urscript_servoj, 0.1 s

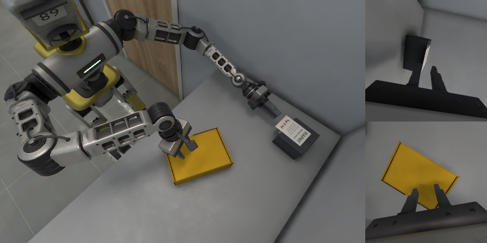R joints 106 13 -100 78 -87 76 55, 542 -6 149, 29 7 -95, 18 -98 -2, 41. L joints 60 47 -68 61 -49 -2 31, 724 357 88, 98 -16 -15, 15 -3 99, 25. Torso joints 302. Base. Camera 683 -156 785, -31 32 -90, 77 63 -4
servoj([1.8532, 0.2264, -1.7426, 1.3573, -1.5130, 1.3304, 0.9543]) # right
rq_move(160) # right
servoj([1.0483, 0.8257, -1.1783, 1.0688, -0.8551, -0.0392, 0.5497]) # left
rq_move(198) # left
set_torso([0.302])
set_base([0.000, 0.000, 0.0000])

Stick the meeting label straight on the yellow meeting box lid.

servoj([1.8758, 0.2081, -1.7647, 1.3403, -1.5289, 1.3653, 1.1055]) # right
rq_move(174) # right
servoj([1.0683, 0.8281, -1.2138, 1.0626, -0.8326, -0.0474, 0.5599]) # left
